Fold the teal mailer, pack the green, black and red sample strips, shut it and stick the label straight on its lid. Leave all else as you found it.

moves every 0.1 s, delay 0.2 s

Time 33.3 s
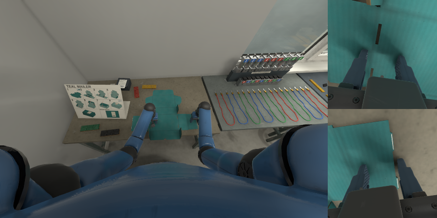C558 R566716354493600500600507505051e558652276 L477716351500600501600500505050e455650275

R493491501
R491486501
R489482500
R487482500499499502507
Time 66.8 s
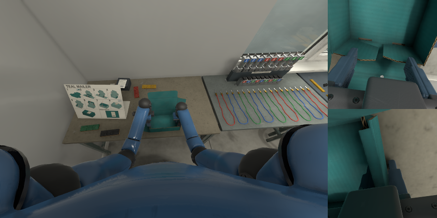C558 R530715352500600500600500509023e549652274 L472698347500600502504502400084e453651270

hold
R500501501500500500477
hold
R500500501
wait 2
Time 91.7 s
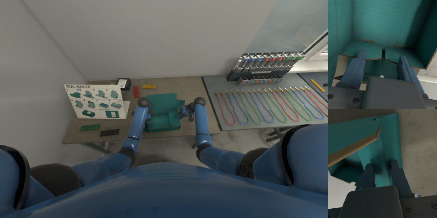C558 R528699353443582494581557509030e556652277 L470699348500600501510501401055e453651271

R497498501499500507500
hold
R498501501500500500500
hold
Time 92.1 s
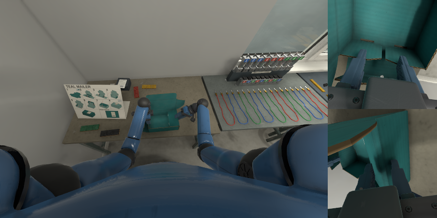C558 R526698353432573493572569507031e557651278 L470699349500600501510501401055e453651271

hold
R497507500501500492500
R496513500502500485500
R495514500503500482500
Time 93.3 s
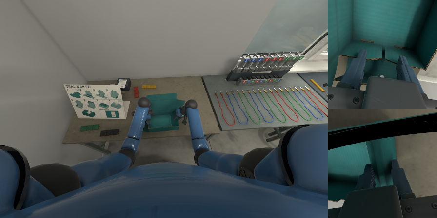C558 R525705355468594507594531513032e552653272 L470699349500600501511501401054e453651271

R496506507508501493500
R496507508509502493500
R496508509510503493500 L499510498
R496508509510502493500
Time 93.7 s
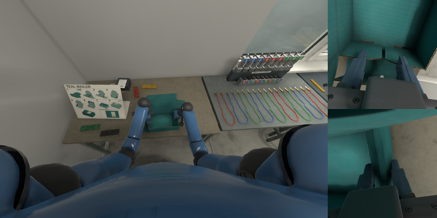C558 R525707357480596518597518514032e551654268 L470699349500600501511501401054e453651272

R497509509511502493500
R500511510514503494500
R502511511515503496500
R502508508509502498497
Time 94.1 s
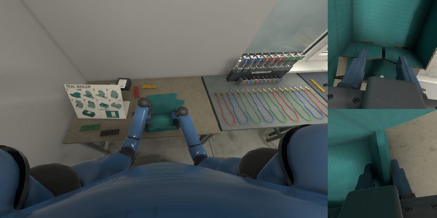C558 R525710360492593535599504512032e551654264 L470699349500600501511501401053e453651271

R501503504503500499500
R500501501
hold
hold
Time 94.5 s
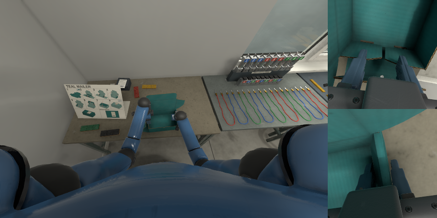C558 R526712362495589545599500511028e552655260 L471699349500600501511501401053e453651271

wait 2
R500501502500500500472
R501501502
R500501501
hold
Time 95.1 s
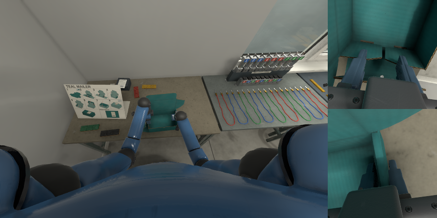C558 R526712362495589545599500511020e552655259 L470699349500600501511501401053e453651271

R499501501
hold
R499500501
hold
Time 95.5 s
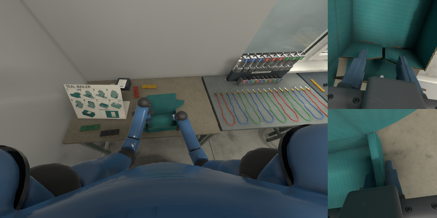C558 R527712362495589545599500511013e552655259 L471699349500600501511501401053e453651271

hold
R499500501
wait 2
R499503501502501500500
R499506501504501500500
R499509501506501501500
R499511500506500501500
hold
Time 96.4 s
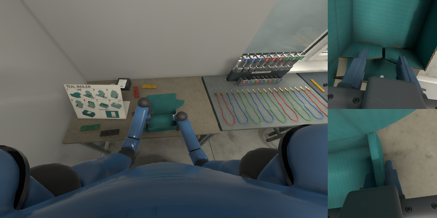C558 R527712362495588547599500511013e552655259 L470699349500600501511501401053e453651271

hold
hold
hold
R500514499504501500500
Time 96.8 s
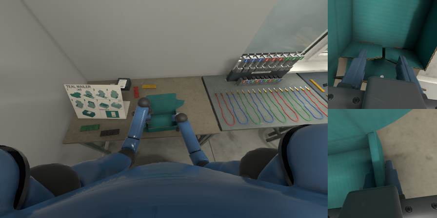C558 R527712363494586551599500511013e553655257 L471699349500600501511501401053e453651272

R499517499506501501500
hold
R500517497
hold
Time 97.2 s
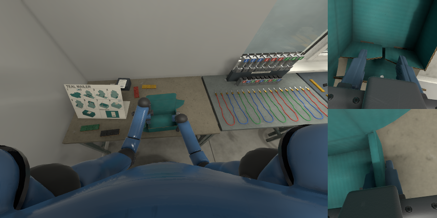C558 R526712364494585553599500511014e553655257 L471699349500600501511501401053e453651272

hold
R500515497502500500510
R500513497501500500508
R500510498500501500500
R500507498500501500500
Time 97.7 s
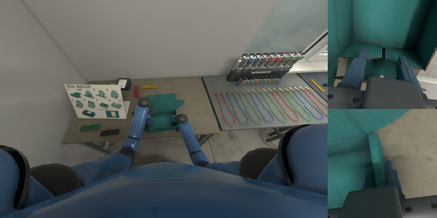C558 R527712363494585553599500511013e553655257 L471699349500600501510501401053e453651272

R500503499501501500500
R499501499501500500500
R499500499501500499500
R500500500500501499500
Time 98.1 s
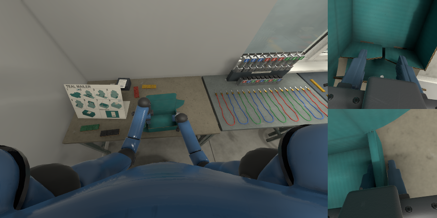C558 R527712362494586550599501511021e553655257 L471699349500600501510501401053e453651271

hold
R500500502
hold
hold
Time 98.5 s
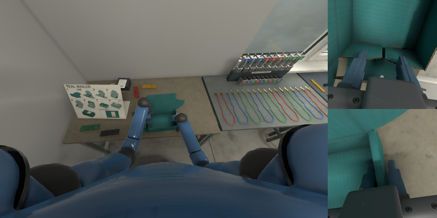C558 R527712362495586550599500510021e553655256 L471699349500600501510501401053e453651271

R500501501500500500487 L500504498499500500487
L501497499
L502490500
L503482501
L500474498504498499500
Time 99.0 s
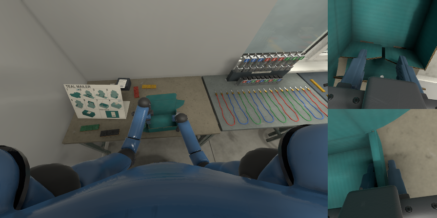C558 R527712362495586550599500510020e553655256 L471699348500600500510500401054e453651270

L496470496507496498500
L493479495503492496500
L492491497499489494500
L490498498497487493500
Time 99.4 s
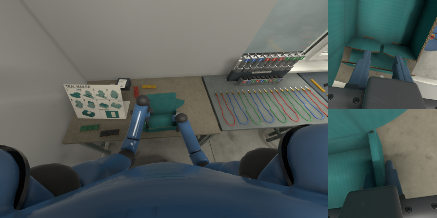C558 R527712362495586550599500510013e553655256 L471688347502600506513505401040e453651269

L489500497496486492500
R500500500 L489500497495486491500
L489500497495486491500
L489500497496486492500
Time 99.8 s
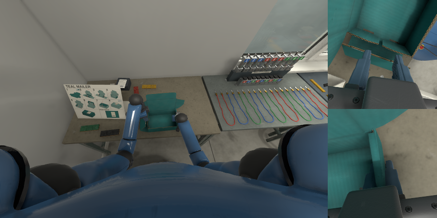C558 R527712362495586550599500510013e553655255 L467685346511599504532500405040e450652268

L490500497495486492500
L491500498495486491500
L490501499495486492500
L490502498494486492500
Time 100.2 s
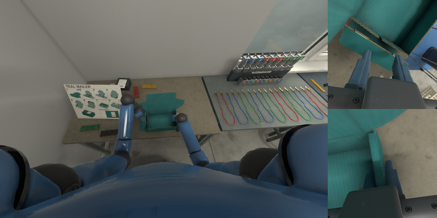C558 R527712362495586550599500510013e553655256 L462685345524597500551487415040e447652268

L490503498494486491500
L490503499493486492500
L491504499493486492500
L491505500493487491500
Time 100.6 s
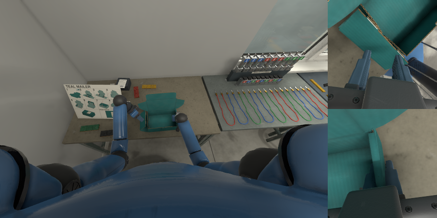C558 R527712362495586550599500510013e553655256 L457686344537593499566473430040e444652268

L492505500492487491500
L493505500492487492500
L494506500493488493500
L495506500493488493500
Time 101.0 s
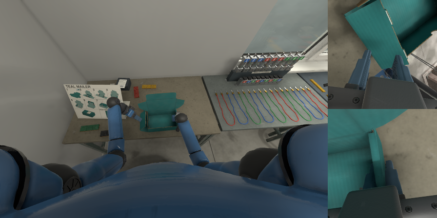C558 R527712362495586550599500510013e553655256 L454688344550587497574456449040e441651268

L496506501493488493500
L498506501494490494500
L499505501495492495500
L500505501496492495500
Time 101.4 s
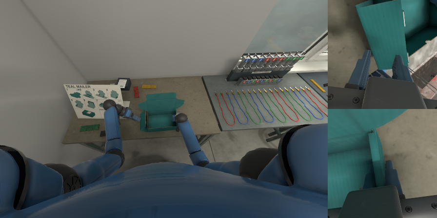C558 R527712362495586550599500510013e553655256 L451691344560580498576443469040e439651269

L500505501496492495500
L501508500494490494500
L503510501493487493500
L505511501493486492500
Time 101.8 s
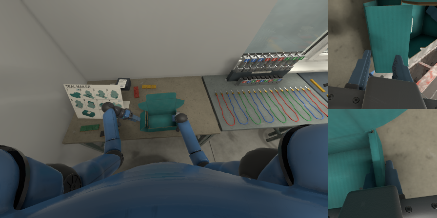C558 R527712362495586550599500510013e553655256 L451693344566575501574435483040e438651268

L505510502493487493500
L503506501495492496500
hold
L500500500
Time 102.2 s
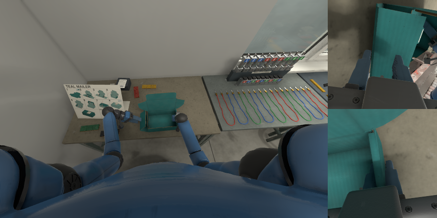C558 R527712362495586550599500510013e553655256 L453698345574567507567426505040e438652267

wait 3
L500499499
R500499499 L499499497
R501499498 L499499497
hold
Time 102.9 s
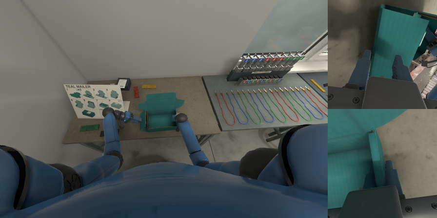C558 R527712362495586550599500510013e553655256 L453698345574567507566426507040e438652266

hold
hold
L505506501501500499500
L510512502501500498500
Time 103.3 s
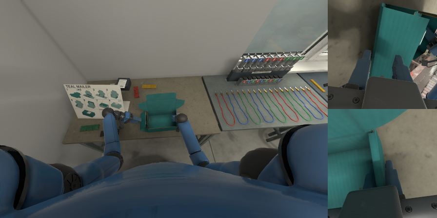C558 R527712361495586550599500510013e553655255 L453698344574567507566426507040e438652266

L512512501
L512507501
L510500501500500502500
L509494501499500504500
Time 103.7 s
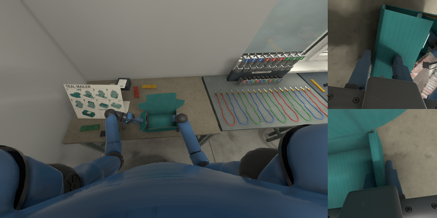C558 R527712361495586550599500510013e553655255 L456702345575565508565424507040e439652266

L510491500499500505500
L512491500499500506500
L513492501500500505500
L514493502500500503500
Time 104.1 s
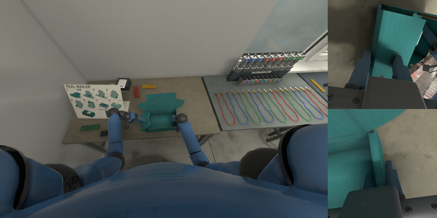C558 R527712361495586550599500510013e553655255 L461700346572569507569428507040e441652265

L513494501
L513495501
L513496501
L512498501
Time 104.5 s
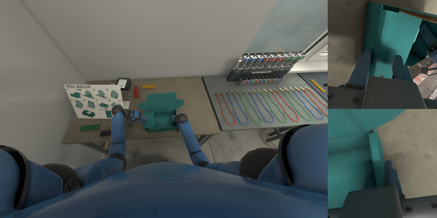C558 R527712361495586550599500510013e553655255 L466697346568573507573432508040e443653264

L507499501
hold
hold
R499499500 L501508500499500507490
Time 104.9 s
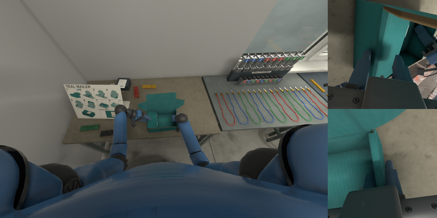C558 R527712361495586550599500510013e553655255 L471696347568573507573432508040e444653264

L501516500499500515500
L502515500501500518500
L502512501502500518500
L501509502503499515500
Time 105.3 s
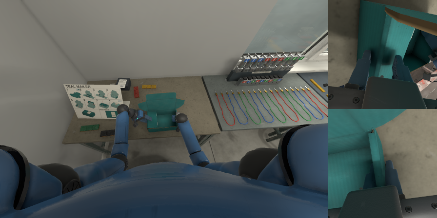C558 R527712361495586550599500510013e553655255 L471700347559580506580440509040e445653264

L501507503504499511500
L501506504504499509500
L501505504504499509500
L501505504505499509500
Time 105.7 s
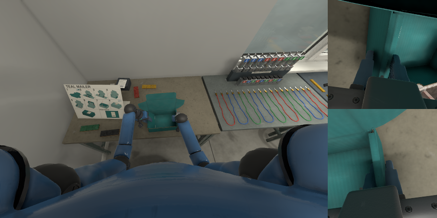C558 R527712361495586550600500510013e553655256 L471704348539591510591460507031e447653262

L501505505505499509500
L501506505506499509500
L500506505507498509500
L500506506507498509500
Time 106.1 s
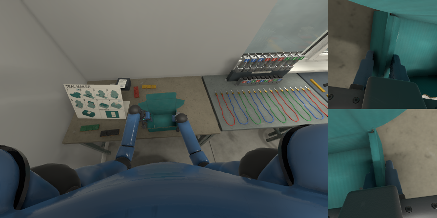C558 R527712361496586551600500510013e553655255 L472705349525595516596474506031e449653260

L500507507508498509500
L500508507509497509500
L500508507509497508500
L497509508511497508500
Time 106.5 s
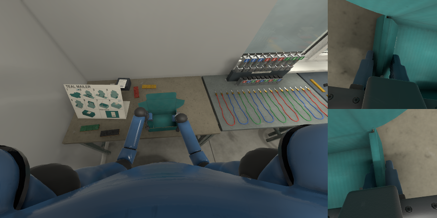C558 R527712361496586551600500509014e553655255 L471708352510596527599488507031e450654258

L495509509513497507500
L496507505509499504500
hold
hold
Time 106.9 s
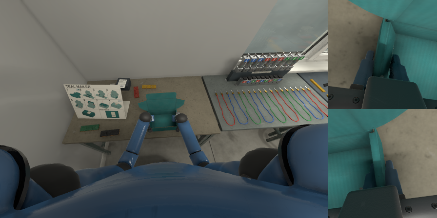C558 R527712361495586551600500510014e553655255 L470711355497590542599499510031e450655253

hold
hold
L499500500500500500470
L498500500
L498500500
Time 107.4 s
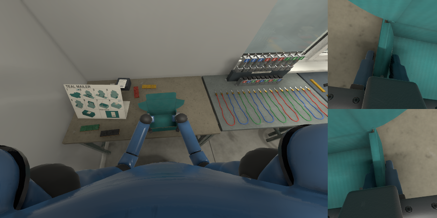C558 R527712361495586551600500510013e553655255 L470712355496589545599500510030e450655252

L498500500
hold
L500499500
hold
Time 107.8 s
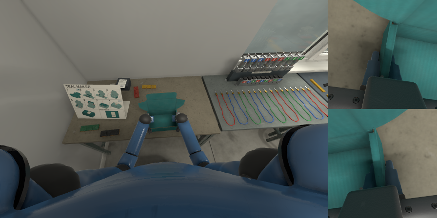C558 R527712361496586551600499510013e553655255 L469712355496589545600500510013e450655252

hold
L500499500
L500498500
hold
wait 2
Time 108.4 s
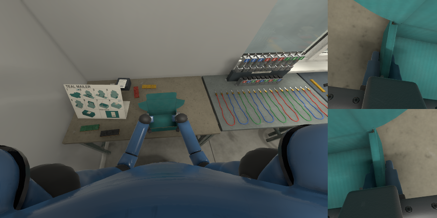C558 R527712361495586550600500510013e553655255 L468712355496589545600500510013e450655252

L501503500502499500500
L501506500504499500500
L500508500506500501500
L500511499507500501500
L500513498507499501500
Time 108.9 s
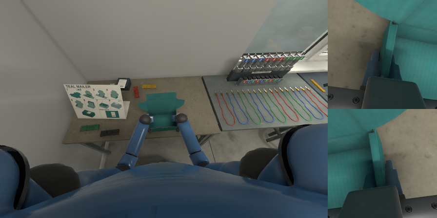C558 R527712361495586551600500510013e553655255 L469712356496588547599500510013e449655252

L500516497506499501500
hold
hold
L500517496504500501500
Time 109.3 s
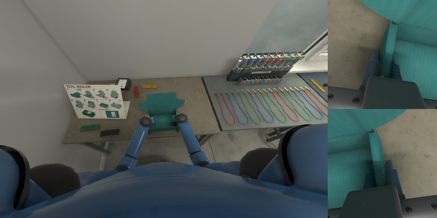C558 R527712362496586551600499509013e553655256 L469712357495585553599499510014e449655250

L500518496
hold
hold
hold
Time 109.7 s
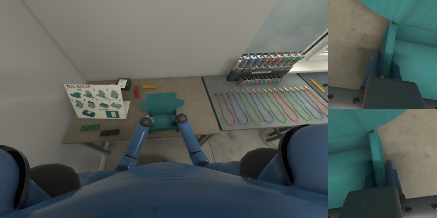C558 R527712362496586551600499509014e553655256 L469712357495584553600500510013e449655250

L500515496503499500510
L500512496501499500508
L500509496500499500500
L500506496500499500500
L500502497500500500500
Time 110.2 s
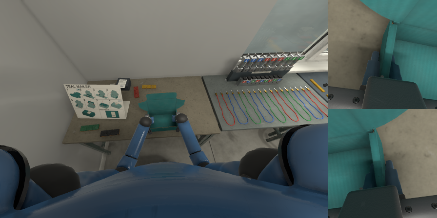C558 R527712361496586551600499509014e553655256 L469712357495585552600499510014e449655250

L499499499500500501500
L499498499500499501500
hold
L500499500
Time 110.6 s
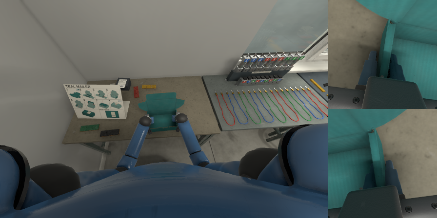C558 R527712361495586551599500510013e553655255 L469712355495586550600500510021e449655249

hold
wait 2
R500500500500500500540 L500498499500500500540
R500500500500500500540 L500495497499500500540
R500499499500500500540 L501484490494500499540
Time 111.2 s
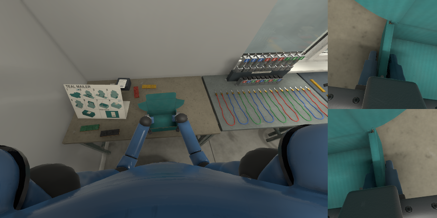C558 R527712361495586550599500510013e553655255 L469712355495586551599500511021e449655249

R500499499500500500540 L502473484490500499540
R500499499500500500540 L501467483487500499540
L499466483484500498500
R501499499 L495471486483500498500
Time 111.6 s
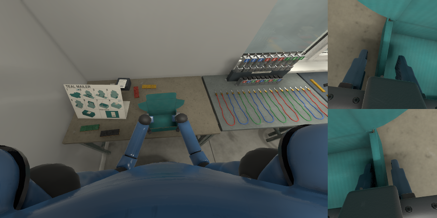C558 R527712361495586550599500510039e553655255 L469705351496590544599500511058e449655249

R501496497499500500500 L489479490485501499500
R500485492495500500500 L474490494490508500500
R500474486490500499500 L460500496495514501500
R501467483486500499500 L453505495497517502500
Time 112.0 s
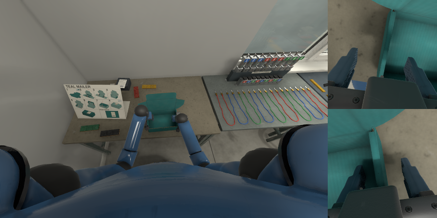C558 R527710360495586550599500510064e553655255 L467693345498598522600500510084e450654256

R503466483484500498500 L453506496498518502500
R507471487484500498500 L453506497498517502500
R513478492485500499500 L453507497498517502500
R527488497490500499500 L454506498498518502500
